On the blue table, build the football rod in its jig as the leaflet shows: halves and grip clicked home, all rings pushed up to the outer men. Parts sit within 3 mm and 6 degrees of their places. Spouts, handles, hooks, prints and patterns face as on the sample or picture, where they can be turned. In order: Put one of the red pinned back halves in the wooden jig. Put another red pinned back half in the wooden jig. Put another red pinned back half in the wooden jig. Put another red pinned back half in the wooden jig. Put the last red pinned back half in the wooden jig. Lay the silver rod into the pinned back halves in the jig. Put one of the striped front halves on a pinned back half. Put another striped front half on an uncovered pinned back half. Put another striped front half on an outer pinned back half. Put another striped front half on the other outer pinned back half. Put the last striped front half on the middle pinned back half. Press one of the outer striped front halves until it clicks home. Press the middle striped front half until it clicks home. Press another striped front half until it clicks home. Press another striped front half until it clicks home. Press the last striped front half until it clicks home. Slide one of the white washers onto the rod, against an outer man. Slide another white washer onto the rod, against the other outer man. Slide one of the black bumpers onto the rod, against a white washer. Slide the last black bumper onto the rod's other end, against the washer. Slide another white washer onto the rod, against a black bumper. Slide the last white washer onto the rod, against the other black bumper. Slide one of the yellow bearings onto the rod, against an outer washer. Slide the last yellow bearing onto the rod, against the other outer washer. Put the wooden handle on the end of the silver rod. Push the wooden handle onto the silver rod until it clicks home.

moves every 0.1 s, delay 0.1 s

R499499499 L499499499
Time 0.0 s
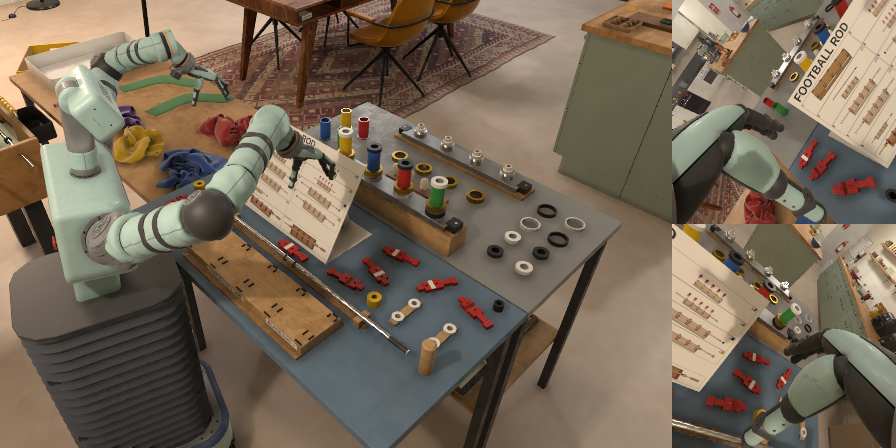C539 R486691527500600500589500545081t513490603i518589604m503590605e444653444 L409690627500600500411500455081t513510603i518411604m503410605e328676650

R500502499e504507501 L500502499
R500511500e510521501 L500510500e500506500
R501520500e514533501 L501519500e498511500
R501523500500500501500e514537501 L501522500e499517501
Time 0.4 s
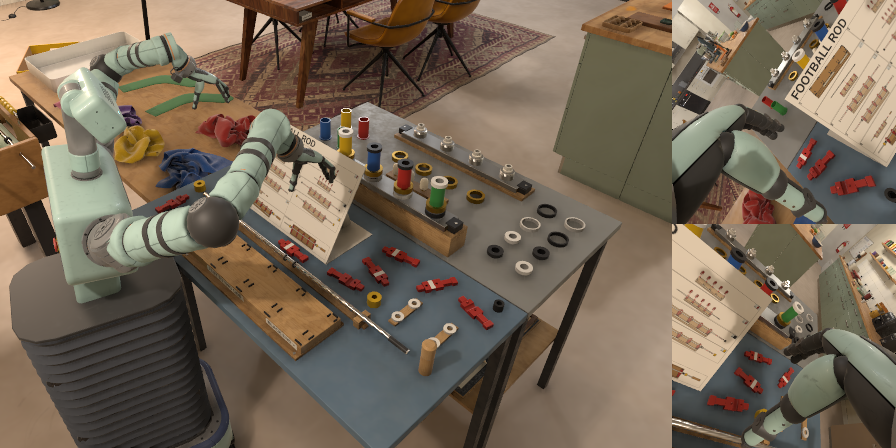C539 R486695527500600500589500545081t513490603i518589604m503590605e446657444 L409694627500600500411500455081t513510603i518411604m503410605e328677650

R500521499e513536501 L500520500e501520501
R498514499e511533500 L498514499500500500500e502520502
R496504498500500499500e508524501 L496506498e502513501
R496498498e504511501 L496498498e501504501
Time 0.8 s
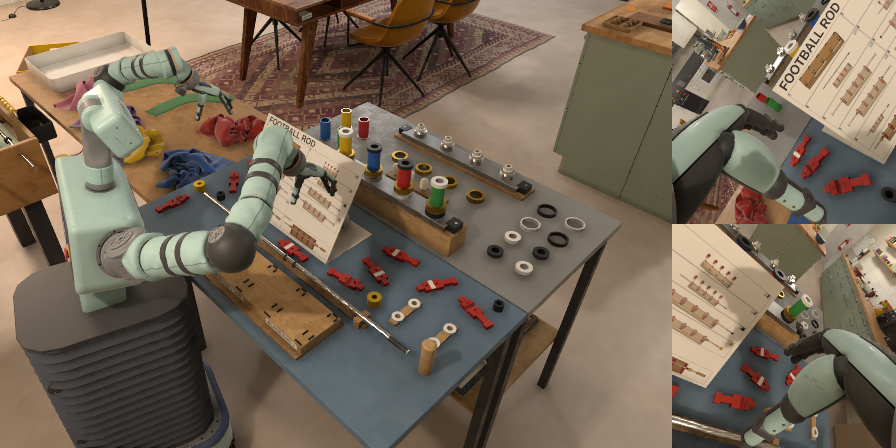C539 R486704527499600500589501545081t513490603i518589604m503590605e452675444 L410703627500600500411500455081t513510603i518411604m503410605e328686650

R497496498 L497496498e501500501
hold
hold
L500500500500500500500
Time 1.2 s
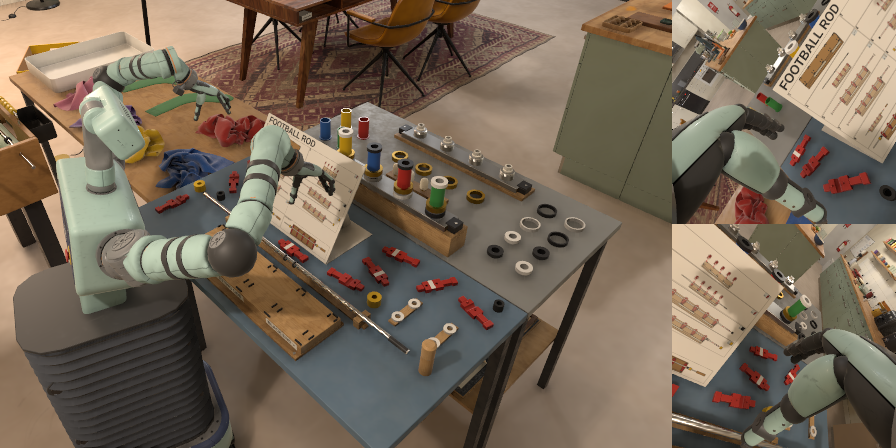C539 R486703526500600500589500545081t513490603i518589604m503590605e452675444 L409702627500600500411500455081t513510603i518411604m503410605e327686650

R500500500501500500500
R498500502502500501500
R495501505505499504500
R492502508509499507500
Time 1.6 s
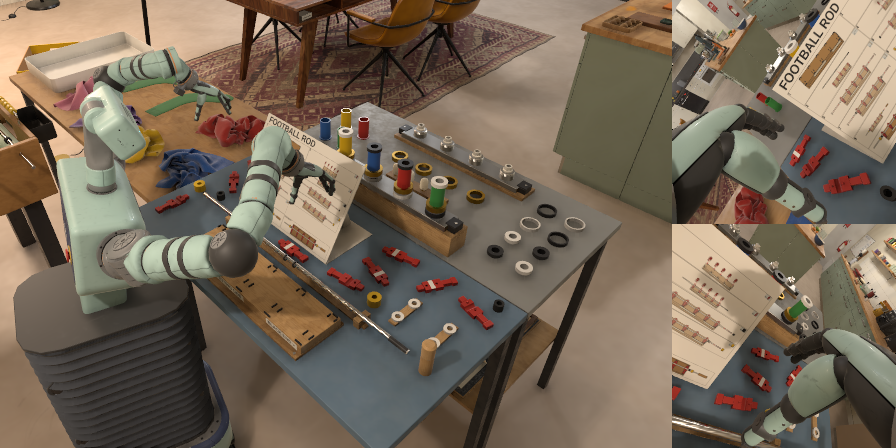C539 R485704528498600502589501545081t513490603i518589604m503590605e452675444 L409702627500600500411500455081t513510603i518411604m503410605e327686650

R490503512513499509500
R488502515517499512500
R485499517521499516500
R482494519524500520500
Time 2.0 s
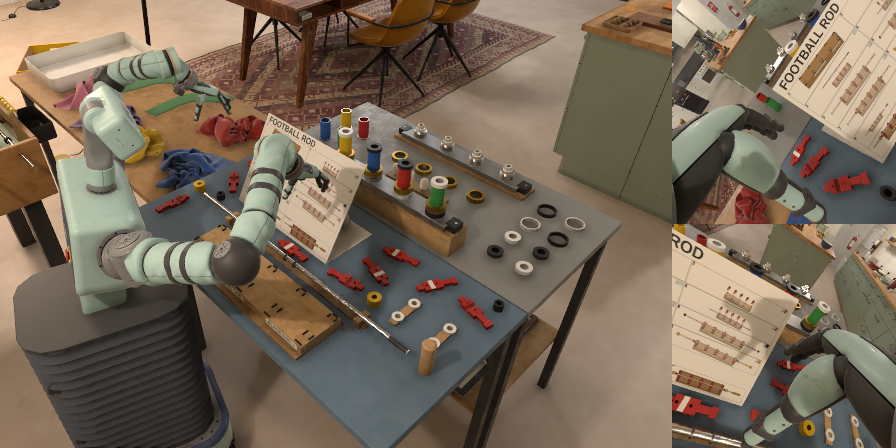C539 R480705535482596524588505547081t513490603i518589604m503590605e453680442 L409702627500600500411500455081t513510603i518411604m503410605e327686650

R481488519528502524500
R483479518532504529500
R486469514536506533500
R492460507538508536500
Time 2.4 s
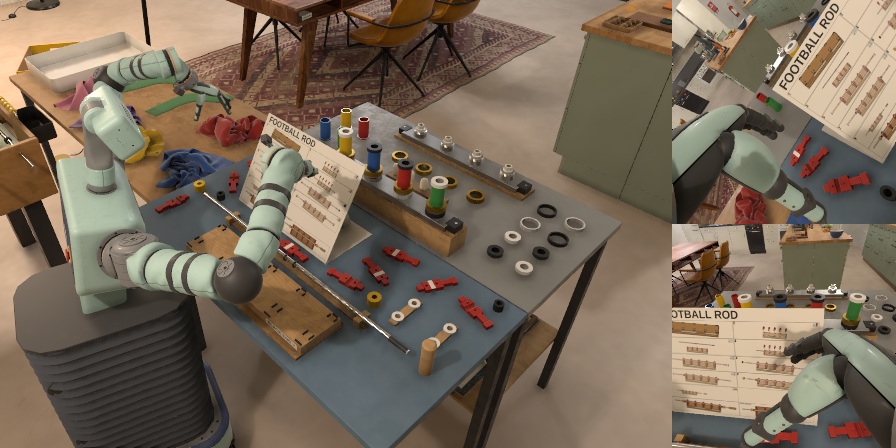C539 R472697544453563561586518548081t513490603i518589604m503590605e454687438 L409702627500600500411500455081t513510603i518411604m503410605e327686650

R501451498540511541500
R513444487542513545500
R524443476543514549500
R528449470541510554500
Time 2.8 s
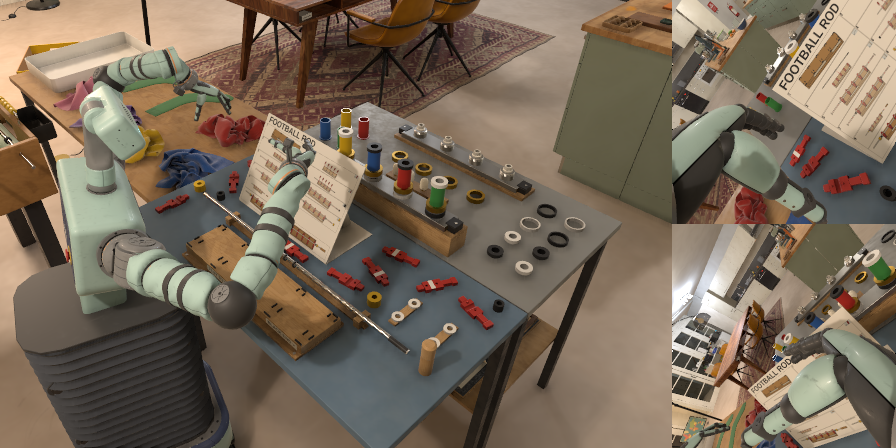C539 R475673543451484586576539551081t513490603i518589604m503590605e451696430 L409702627500600500411500455081t513510603i518411604m503410605e327686650

R522460473536502560500
R511473482530491566500
R501483491527481570500
R496491497524475571500
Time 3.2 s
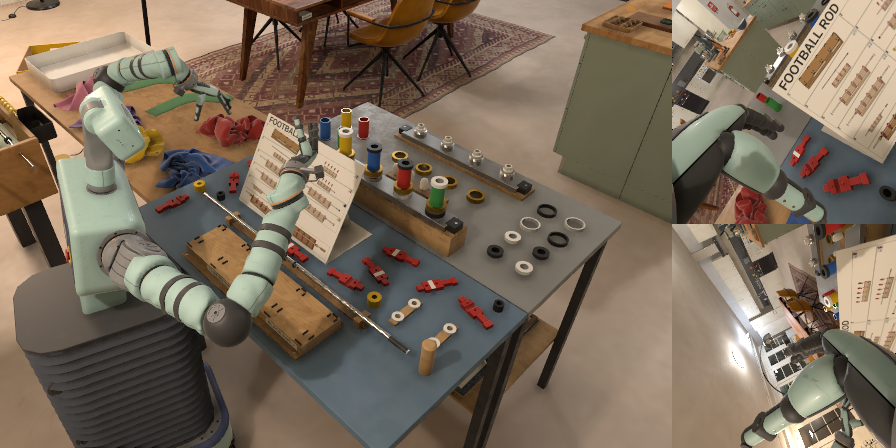C539 R484656532501420560523558578081t513490603i518589604m503590605e449703425 L409702627500600500411500455081t513510603i518411604m503410605e327686650

R496498499522472571500
R501506496520474571500
R514518488518482570500e498519497
R528534476514493569500e491521489
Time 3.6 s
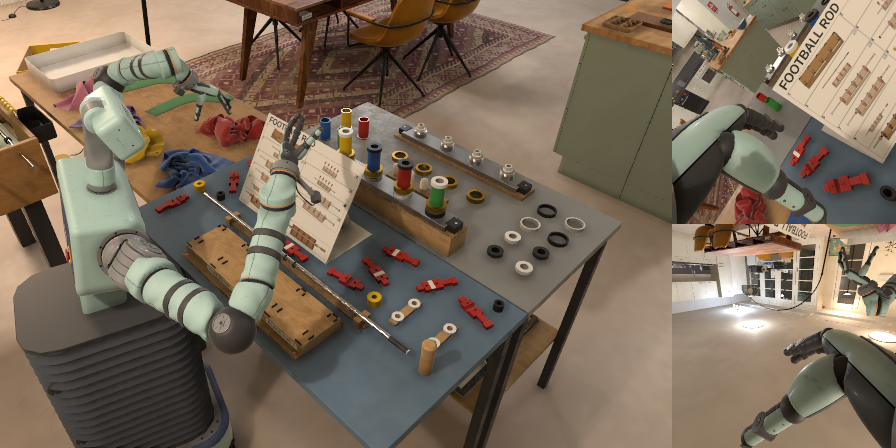C539 R487658530565440547447510584081t513490603i518589604m503590605e450710426 L409702627500600500411500455081t513510603i518411604m503410605e327686650

R534551465510501568500e484522483
R528562460507506566500e480520480
R516567458503509563500e478517480
R505567456500511557500e476512480
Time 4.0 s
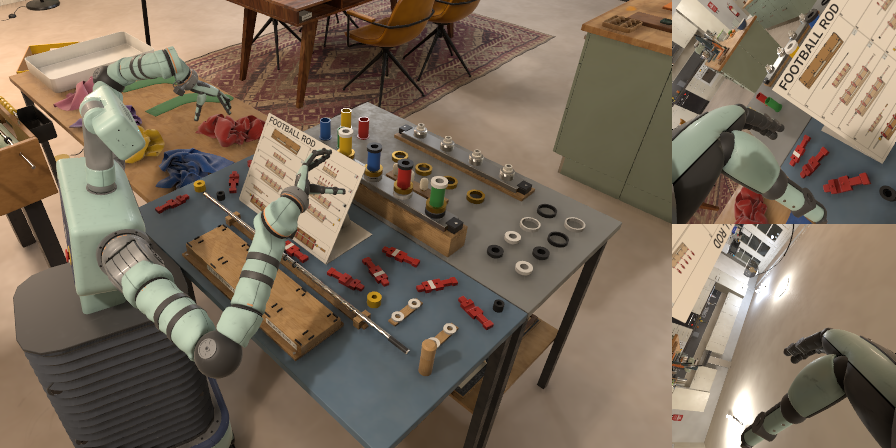C539 R501684515589519541473450582081t513490603i518589604m503590605e444718419 L409702627500600500411500455081t513510603i518411604m503410605e327686650

R496562455497513549500e474506479
R489556456494513543500e475501480
R483548458493512538500e476496482
R478540461493511534500e478492485
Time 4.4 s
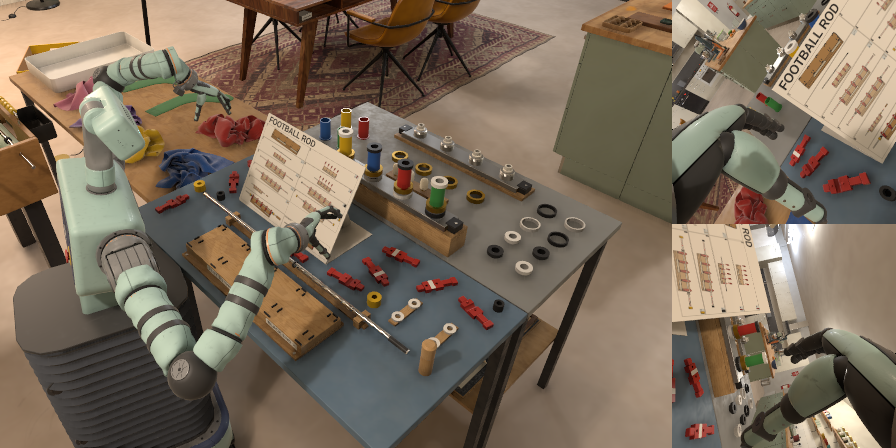C539 R497713495560576525525453584081t513490603i518589604m503590605e432723410 L409702627500600500411500455081t513510603i518411604m503410605e327686650

R475532465492510530500e480489487
R474525469492509526500e484490490
R475519473493508522500e486489492
R478515477493506519500
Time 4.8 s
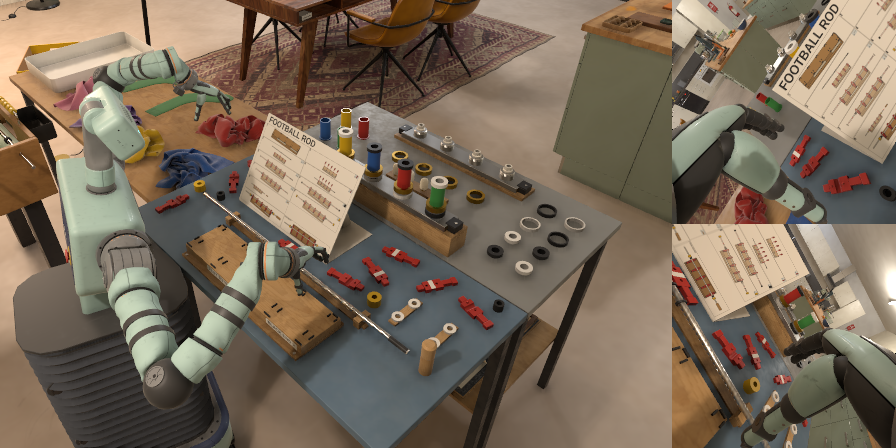C539 R485728480524596510553478582081t513490603i518589604m503590605e423721404 L409702627500600500411500455081t513510603i518411604m503410605e327686650

R481510481494505515500
R484507485495504512500
R487503489496503509500
R491501493497502506500
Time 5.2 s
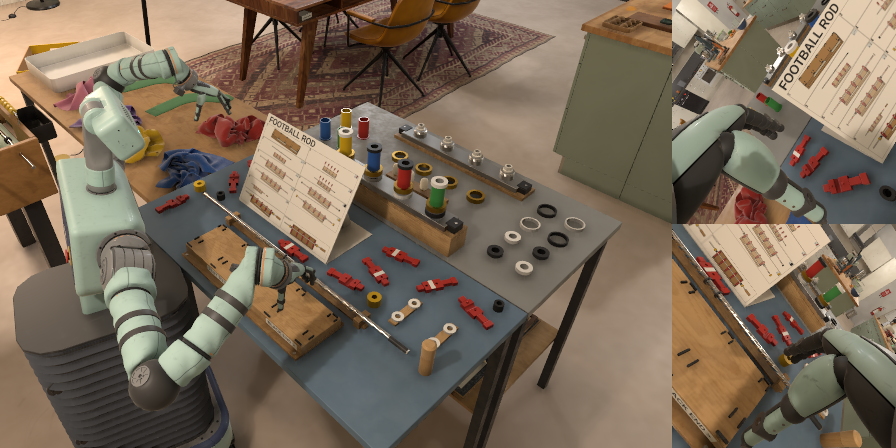C539 R477733472504600502561496579081t513490603i518589604m503590605e418718402 L409702627500600500411500455081t513510603i518411604m503410605e328686650

hold
hold
R499499500
hold
hold
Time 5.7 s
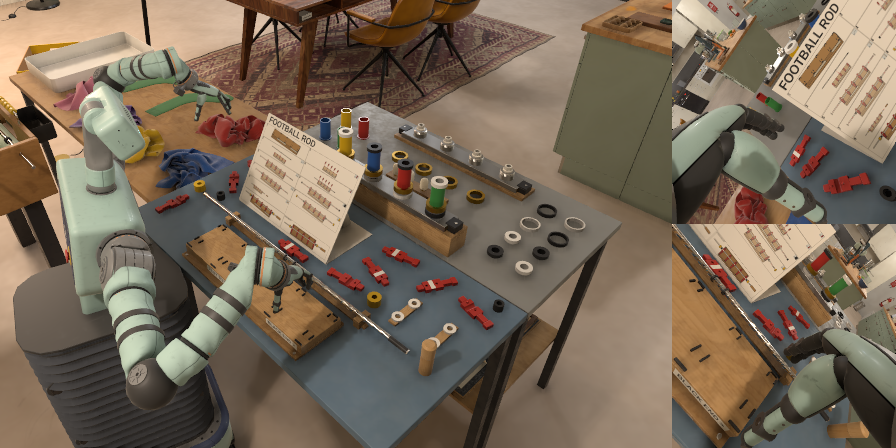C539 R475733471500600500562500578081t513490603i518589604m503590605e417717401 L409702627500600500411500455081t513510603i518411604m503410605e328686650

hold
hold
R498497499
hold
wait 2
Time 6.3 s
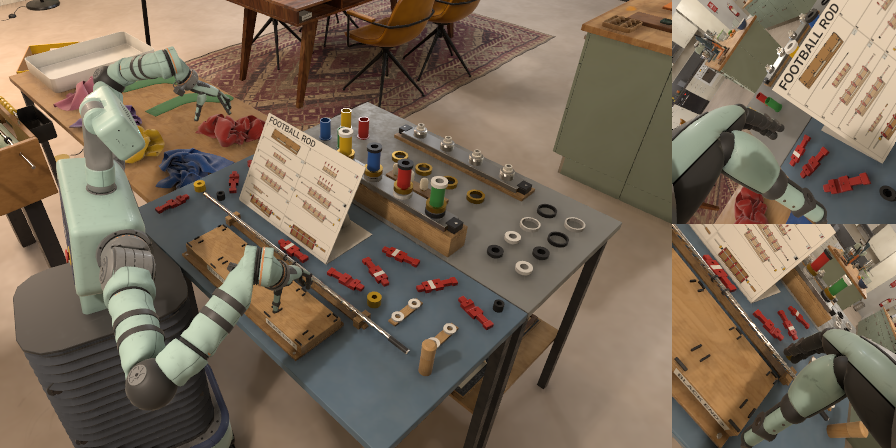C539 R475733470500600500562500578081t513490603i518589604m503590605e417717401 L409702627500600500411500455081t513510603i518411604m503410605e328686650

B500498501
B500490506
B500478513
B500467519
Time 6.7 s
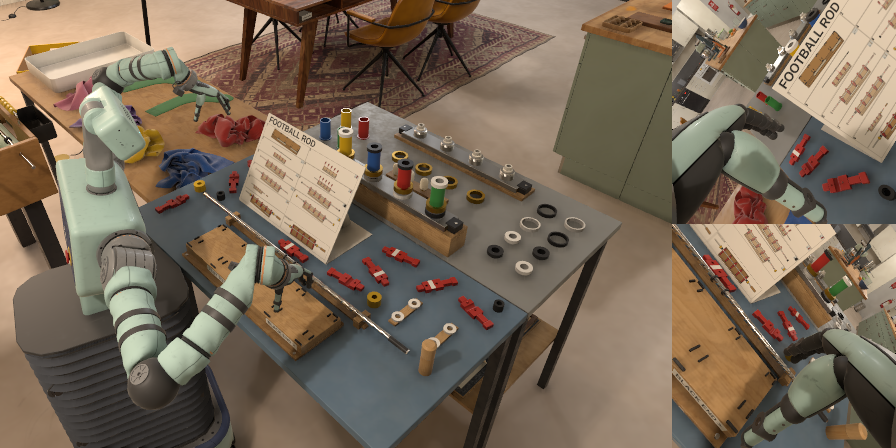C539 R476732471500600500561500579081t513490603i518589604m503590605e418717400 L408702626500600499411500454081t513510603i518411604m503410605e327686649

B501457525
B501448530
B501441534
B501438536
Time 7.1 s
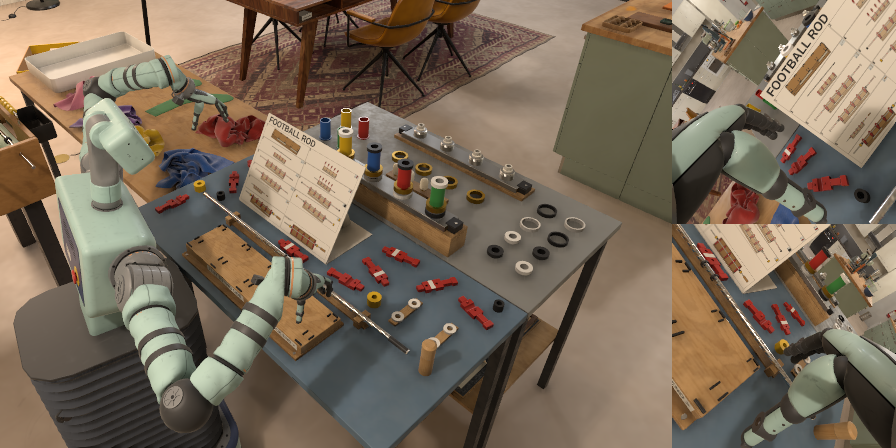C539 R490733462500600500555500584081t513490603i518589604m503590605e435717390 L410702612500600500415500447081t513510603i518411604m503410605e327686631

B502436537
B502437537
B501440535
R499498501 B501446531
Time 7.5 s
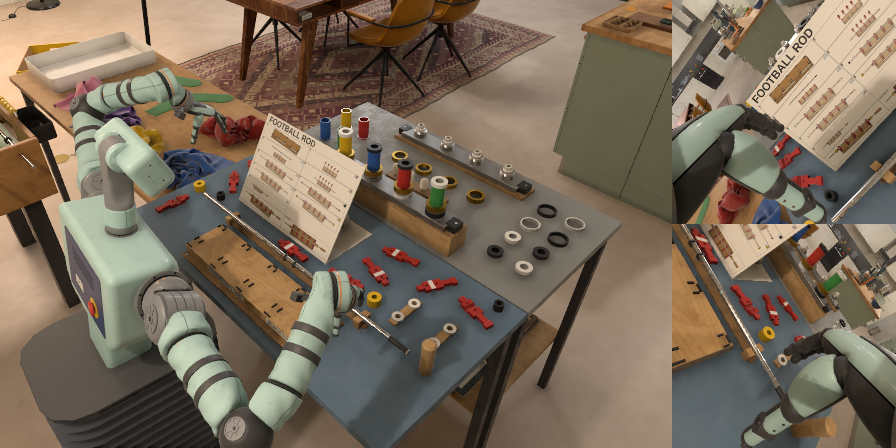C539 R509733455500600500545500589081t513490603i518589604m503590605e463717376 L412702594500600500422500438081t513510603i518411604m503410605e327686604

B501454527
B501463522
B500473515
B500485508
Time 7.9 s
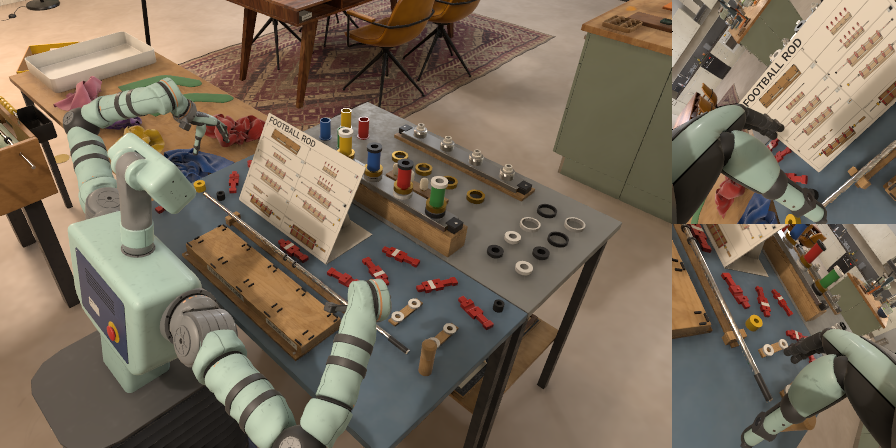C539 R523733450500600500538500593081t513490603i518589604m503590605e485716369 L416702582500600500427500432081t513510603i518411604m503410605e330686583

hold
hold
hold
hold
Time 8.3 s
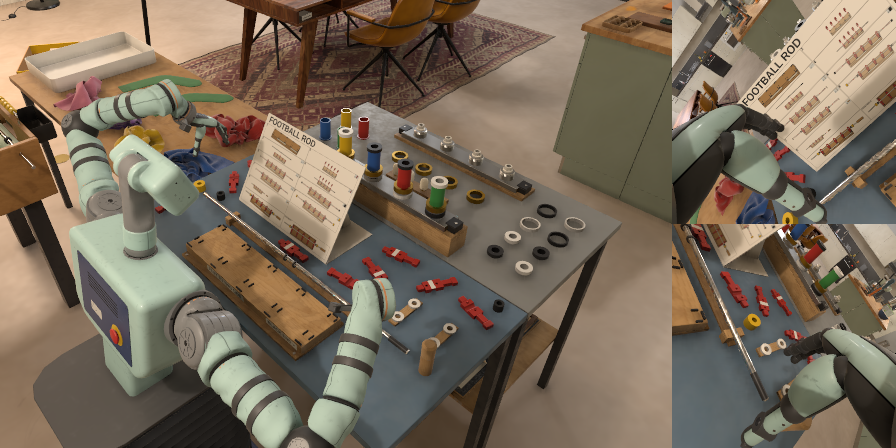C539 R524733451500600500537500593081t513490603i518589604m503590605e488716367 L415702581500600500427500431081t513510603i518411604m503410605e330686579

hold
hold
hold
hold
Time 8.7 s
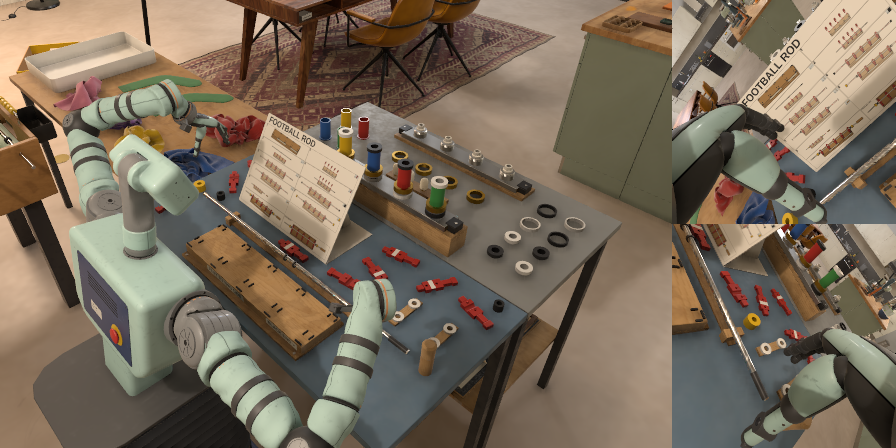C539 R524733450500600500537500593081t513490603i518589604m503590605e488717367 L416702580500600500427500431081t513510603i518411604m503410605e331686580

hold
L501497511500501500500t500495501i500505501m500505500
L504496524500502500500t500490501i500510501m500511500
L507496536500503500500t500489501i500512501m500512500
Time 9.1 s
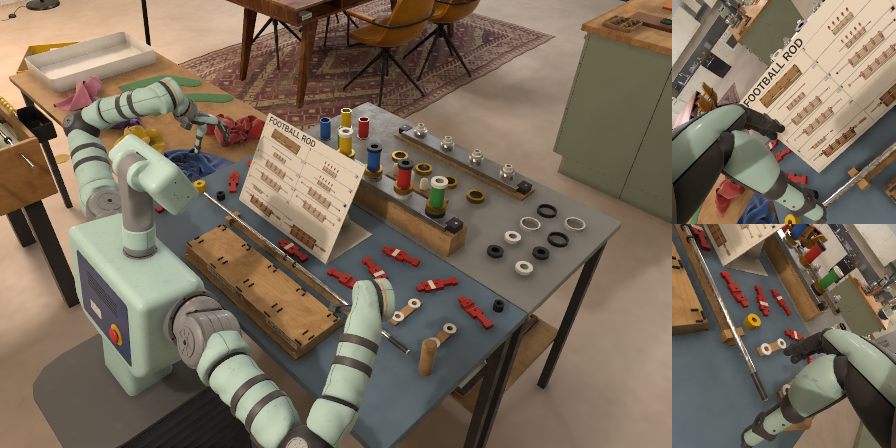C539 R524733450500600500537500593081t513490603i518589604m503590605e488717367 L416701584500600500427500432081t513508604i518414605m503413605e331686580

L509497545500503500500t500491500m500507500
L510500550501503500500t500487501i500507501m500503500
L510504552501504499500t500499500i500501500m500502500
L509509552501504499500t500495500i500502500
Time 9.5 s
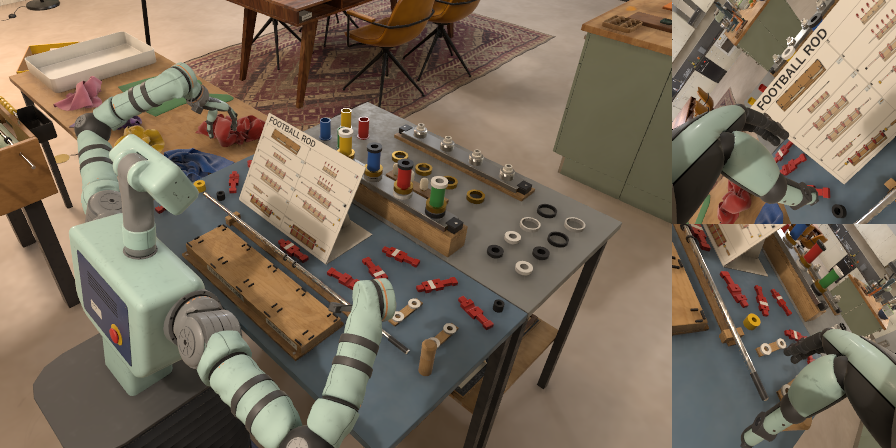C539 R524733450500600500537500593081t513490603i518589604m503590605e488717367 L421701604500600499423499436058t513494605i518425606m503422605e336690584

L509513551501503500500t501479497i500513499m500508499
L510518549501503500500t500501499i500499499m500502500
L510523547502504499500i500498499m500501500
L509528545502503499500i500494500
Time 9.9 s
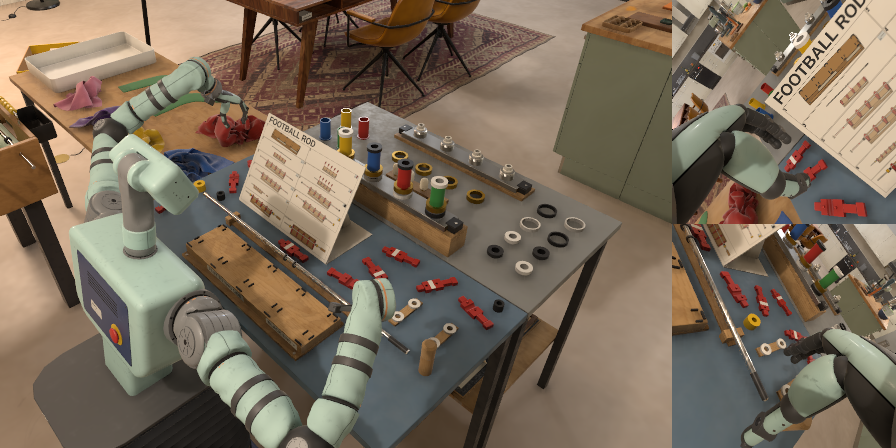C539 R524733450500600500537500593081t513490603i518589604m503590605e488717367 L426709627500600498420499440045t513486604i518430605m504427605e345697588

L508531542501503500500t500505500
L507534539501503500500
L507537536502502500500
L506539531502502500500
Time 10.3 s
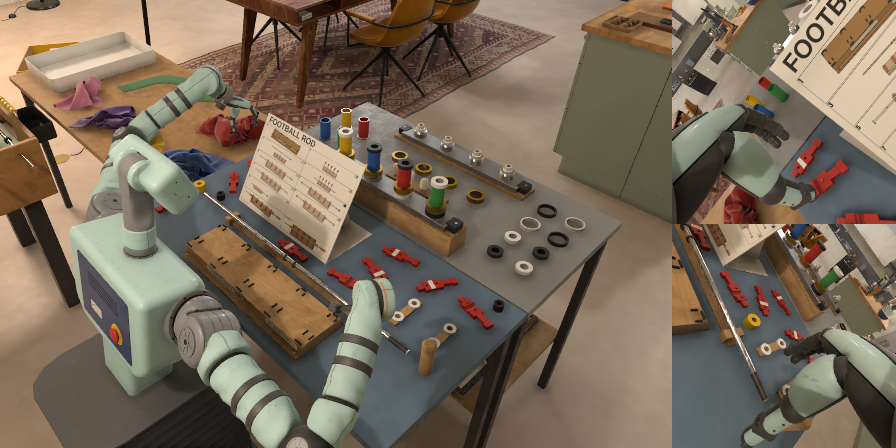C539 R524733450500600500537500593081t513490603i518589604m503590605e488717367 L429723645500600499417499444056t513495604i518426606m504426605e355705591

L505540525501502500500
L503539518
L502538513501501499500
L502535509
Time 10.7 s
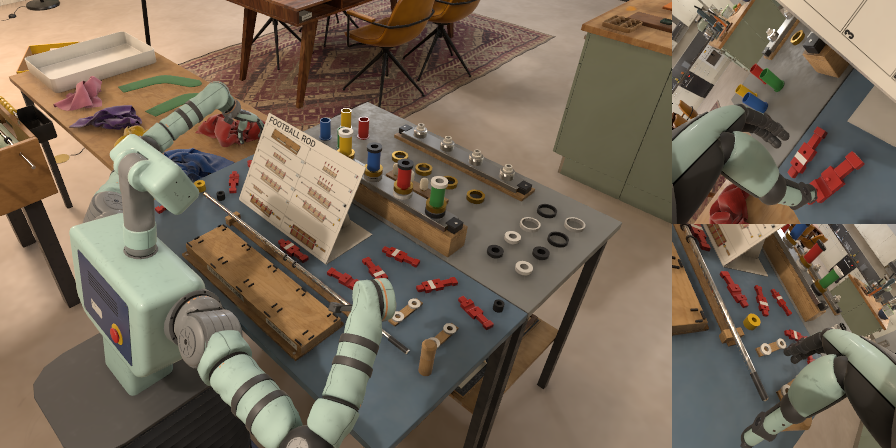C539 R524733450500600500537500593081t513490603i518589604m503590605e488717367 L432741655500600499416499446056t513495604i518426606m504426605e364713592

L501534506
L501531504
L500529502
L499525501
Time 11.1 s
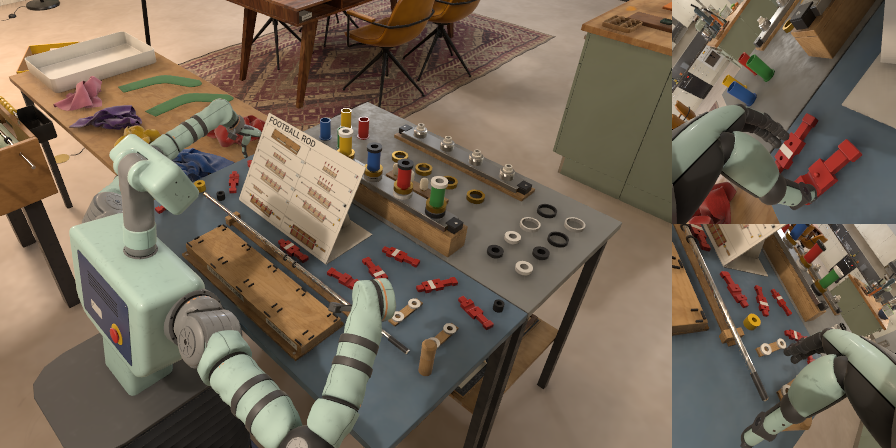C539 R524733450500600500537500593081t513490603i518589604m503590605e488717367 L433756658500600499415500447056t513495604i518426606m504426605e366720591

L499519500
L499510499
hold
hold
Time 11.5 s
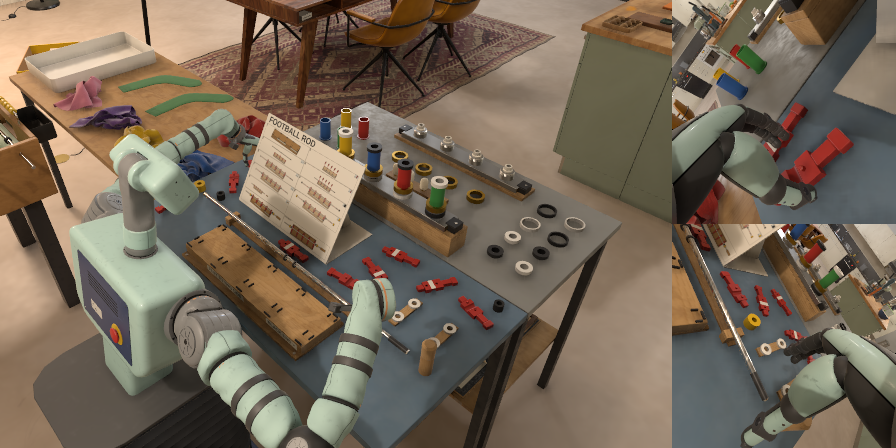C539 R524733450500600500537500593081t513490603i518589604m503590605e488717367 L433764659500600500415500447056t513495604i518426606m504426605e367724590

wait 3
L498497498
hold
hold
L499498499
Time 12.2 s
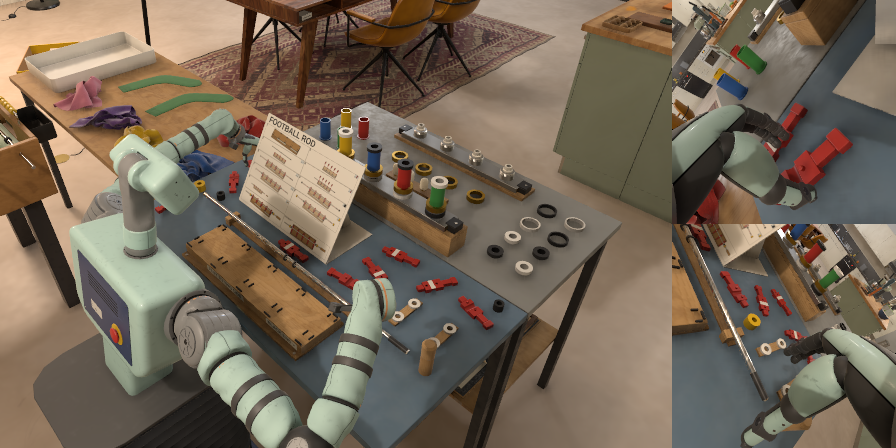C539 R524733450500600500537500593081t513490603i518589604m503590605e488717367 L432764658500600500415500447056t513495604i518426606m504426605e366724590

hold
L499499499t500496500i500501500m500502500
L500505499t500494500i500504500m500505500
L502513500500501501500t500494500
L501516500t500495500i500504500m500505500
L500515499t500496500i500505500m500505500
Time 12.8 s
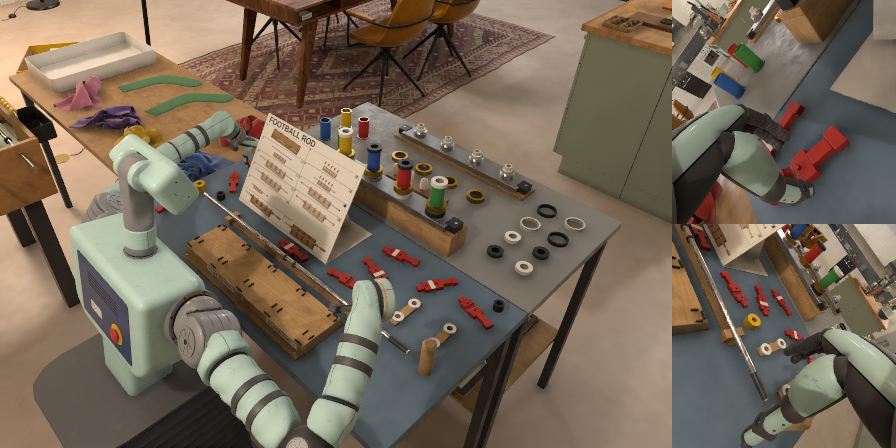C539 R524733450500600500537500593081t513490603i518589604m503590605e488717367 L433767659500600500415500447048t513490604i518429606m504430605e368726590

L499509499t500496500m500505500
L499503499t500496500i500505500m500505500
Lt500496500i500505500m500505500
Lt500496500i500505500m500505500
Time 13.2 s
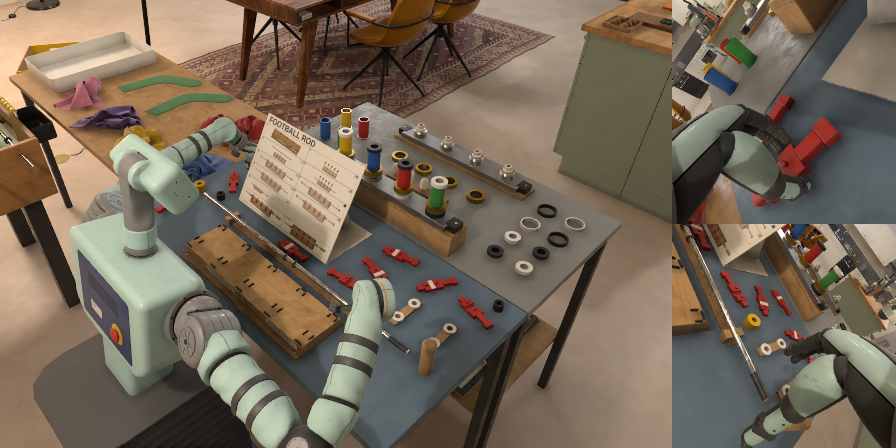C539 R524733450500600500537500593081t513490603i518589604m503590605e488717367 L433771659500600500415499447038t513486604i518434606m504436605e369728590

Li500506500m500505500
Lt500497500i500506500m500505500
Lt500501500i500506500m499500500
Li500507500m500499500
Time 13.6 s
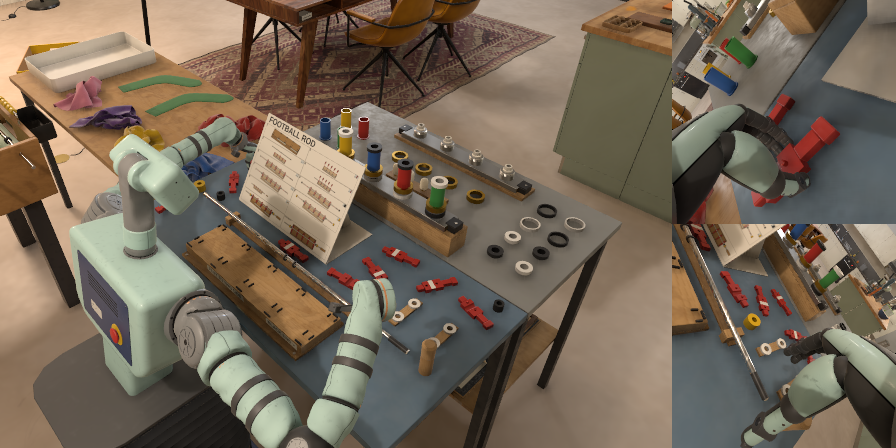C539 R524733450500600500537500593081t513490603i518589604m503590605e488717367 L433771659500600500415500447030t513483604i518440606m504441605e369728590

Lt500498500i500502500m500501500
Lt500493499i500504499m500503499
L499499499t501488498i500505498m500505499
L499490499t501487498i500507498
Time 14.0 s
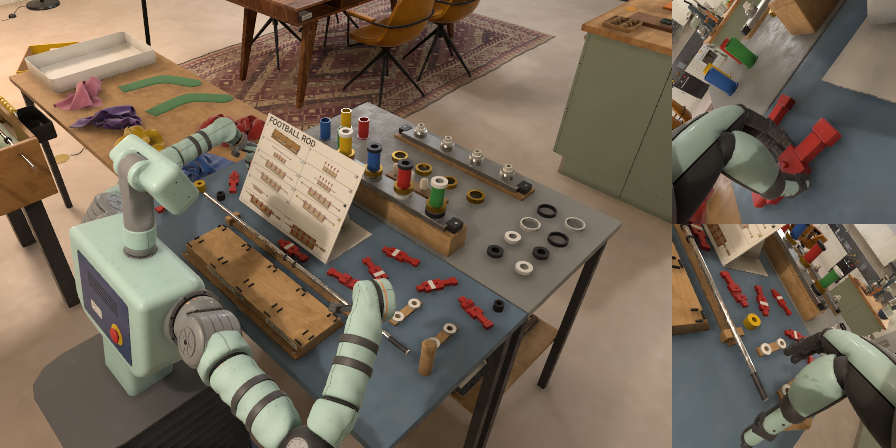C539 R524733450500600500537500593081t513490603i518589604m503590605e488717367 L433771659500600500415500447029t513483604i518442606m503441605e369728590

L499478499i500508498m500504499
L498463497
L498453495500501500500m500505499
L497448491500503500500e494476503
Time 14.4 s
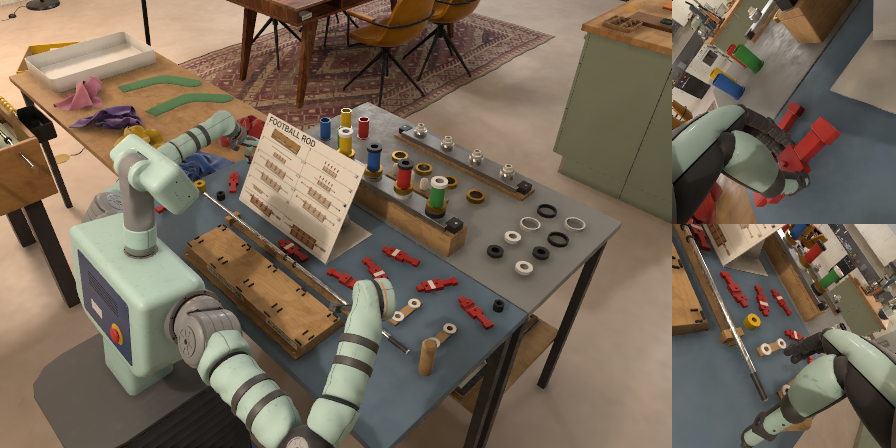C539 R524733451500600500537500593081t513490603i518589604m503590605e488717367 L433763658499600500415499447028t513482605i518442606m503442605e367724590

L496447487500505500500
L494450481500507500500
L492454474500510500500
L490460466500514499500
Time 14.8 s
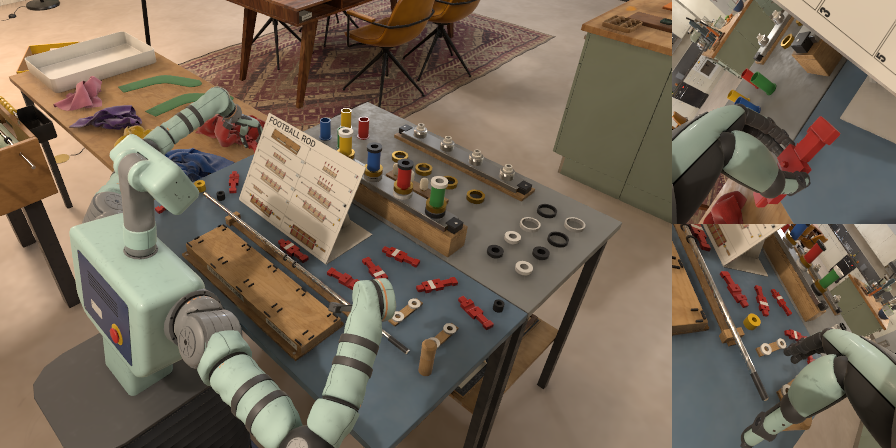C539 R524733450500600500537500593081t513490603i518589604m503590605e488717367 L432741653499600500411500454028t513482605i518442606m503442606e362714592

L489467459499516499500
L488474455499518500500
L487479454499519500500
L487484454498519500500
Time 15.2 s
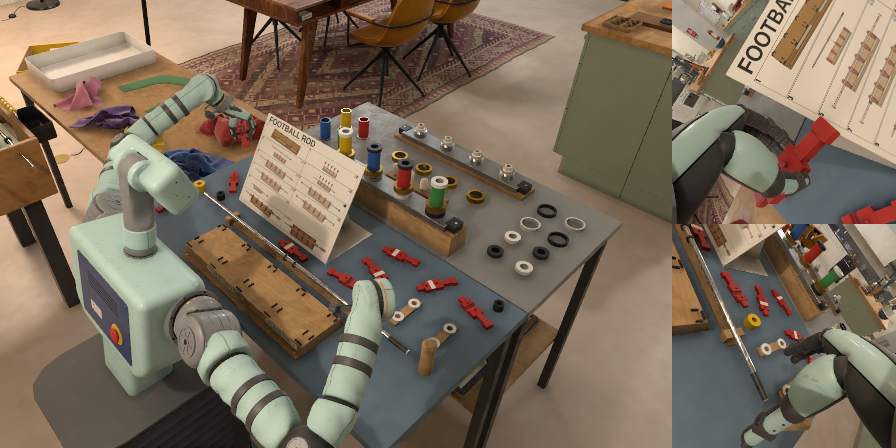C539 R524733450500600500537500593081t513490603i518589604m503590605e488717367 L427726636500600501403500475028t513482605i518442606m503442606e351710591

L487488453498519500500
L487491453499519500500
L487494453499519500500
L488498454498518500500
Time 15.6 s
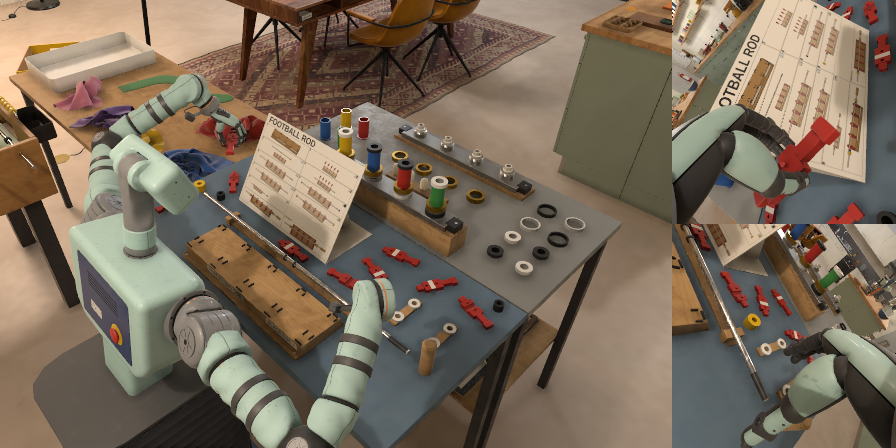C539 R524733450500600500537500593081t513490603i518589604m503590605e488717367 L422721616500600501400500503028t513482605i518442606m503442606e340707588

L488502453498519500500
L487506453499519500500
L487509454499519500500
L487512453498519500500
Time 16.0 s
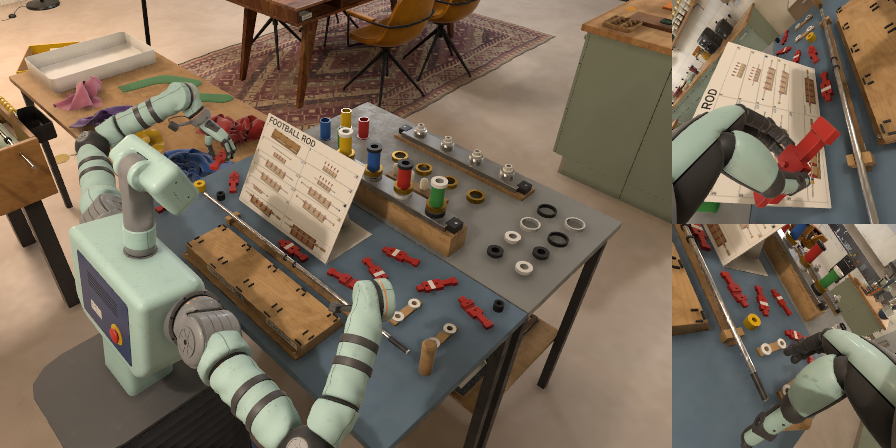C539 R524733450500600500537500593081t513490603i518589604m503590605e488717367 L416722596500600501405499530028t513482605i518442606m503442606e331704584

L487515453498518500500
L487520455499518500500e487497492
L488524457499518500500
L490528463499515500500
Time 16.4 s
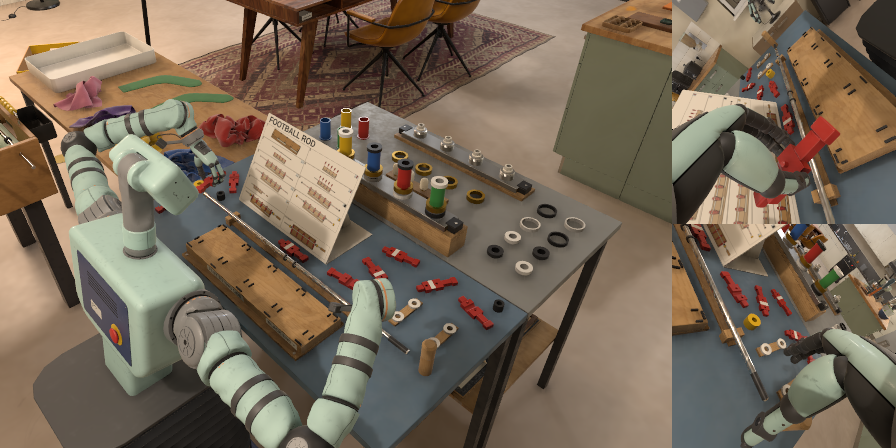C539 R524733450500600500537500593081t513490603i518589604m503590605e488717367 L411729576500600501417499555028t513482605i518442606m503442606e323702580

L492531471499512500500
L493532478499509500500
L494533484499506500500
L496531489499504500500
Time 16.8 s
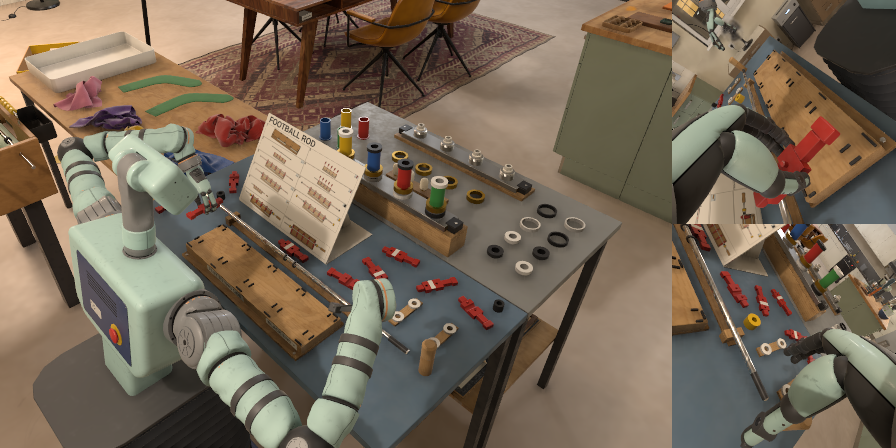C539 R524733450500600500537500593081t513490603i518589604m503590605e488716367 L408743563500600501428499570028t513482605i518442606m503442606e321707579

L497529493
L498525497500501499500
L499520498
L499510499
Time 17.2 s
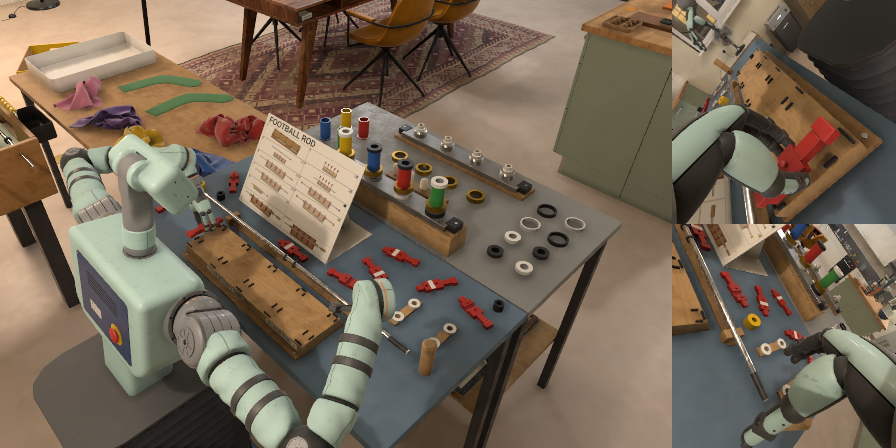C539 R524733450500600500537500593081t513490603i518589604m503590605e488716367 L407757560500600500431500573028t513482605i518442606m503442606e320716579

L499502499
hold
hold
L499499500500501494500
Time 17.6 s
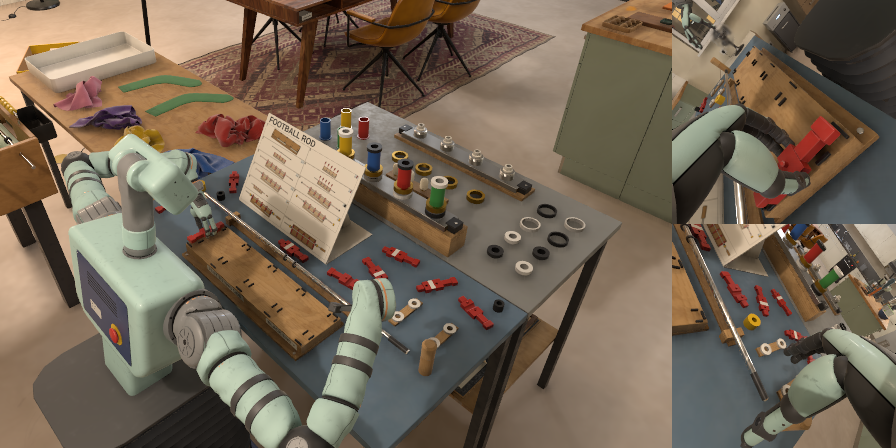C539 R524733450500600500537500593081t513490603i518589604m503590605e488716367 L407760559500600500431500573028t513482605i518442606m503442606e320718579

L499500501499502489500
L499501500497502490500
L498501500496501494500
L498501500497500497500
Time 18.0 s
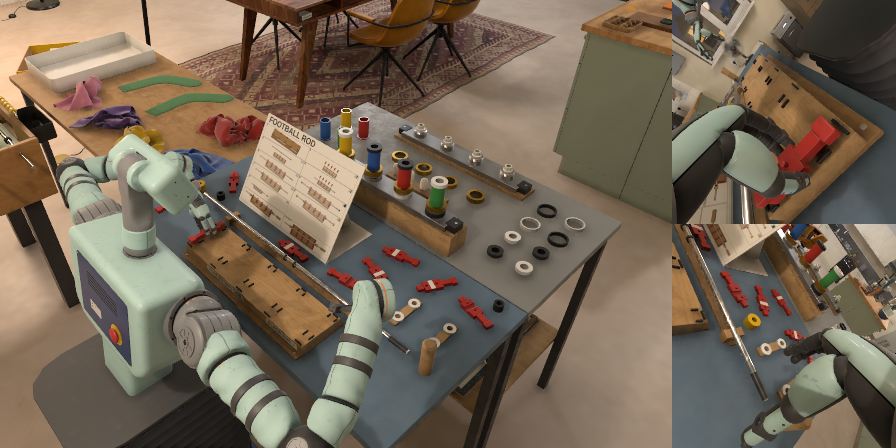C539 R524733450500600500537500593081t513490603i518589604m503590605e488717367 L407760560512599497434510574028t513482605i518442606m503442606e316722576

L498500499
L498499498499500501500
L498499499498500502500
L498499501
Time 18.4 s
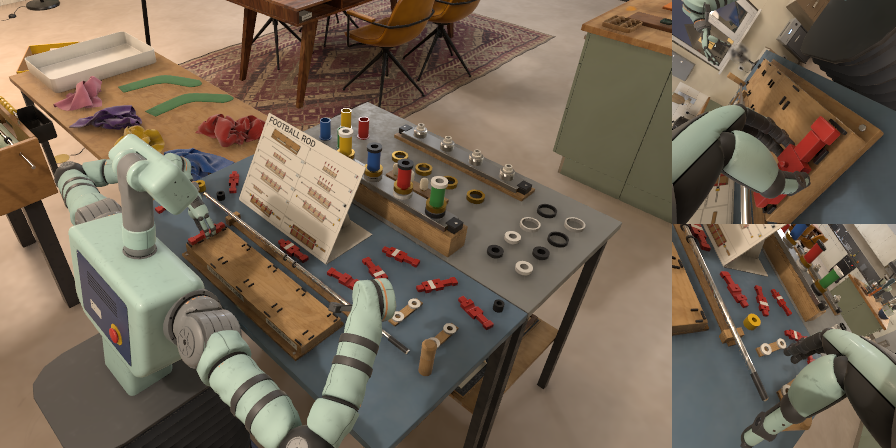C539 R524733450500600500537500593081t513490603i518589604m503590605e488716367 L407761559514599494434514574028t513482605i518442606m503442606e315724575

L498499502501500501500
L499500500504500504500
L500500499506500506500
L501501498507500506500
